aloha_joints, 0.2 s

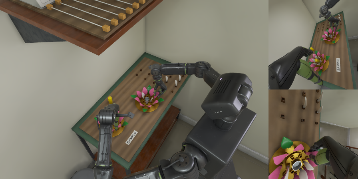R joints 69 36 -78 75 83 -99 154, 498 -207 88, 2 53 -85, -51 -72 -46, 4, tips 15 36 124, 24 54 126, 7 55 125, -10 43 55, -22 42 50. L joints 67 57 -46 113 84 -80 5, 461 202 310, 0 0 -100, -70 72 0, 96, tips 15 12 123, 21 -106 124, 4 -106 125, -13 -107 122, -28 -104 102. Torso joints 477. Base. Camera 15 488 1192, 45 -44 -78, -73 -68 -4
[1.165, 0.992, -0.798, 1.978, 1.471, -1.403, 0.083, 1.00, 0.015, 0.012, 0.123, 0.021, -0.106, 0.124, 0.004, -0.106, 0.125, -0.013, -0.107, 0.122, -0.028, -0.104, 0.102, 1.196, 0.631, -1.362, 1.308, 1.455, -1.719, 2.695, 0.04, 0.015, 0.036, 0.124, 0.024, 0.054, 0.126, 0.007, 0.055, 0.125, -0.010, 0.043, 0.055, -0.022, 0.042, 0.050, 0.477, 0.000, 0.000, 0.000]

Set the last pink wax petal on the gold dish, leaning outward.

[1.165, 0.992, -0.798, 1.979, 1.471, -1.403, 0.083, 1.00, 0.015, 0.012, 0.123, 0.021, -0.106, 0.124, 0.004, -0.106, 0.125, -0.013, -0.107, 0.122, -0.028, -0.104, 0.102, 1.190, 0.626, -1.364, 1.299, 1.451, -1.714, 2.689, 0.00, 0.017, 0.050, 0.119, 0.022, 0.046, 0.123, 0.006, 0.048, 0.122, -0.010, 0.043, 0.055, -0.022, 0.042, 0.050, 0.477, 0.000, 0.000, 0.000]
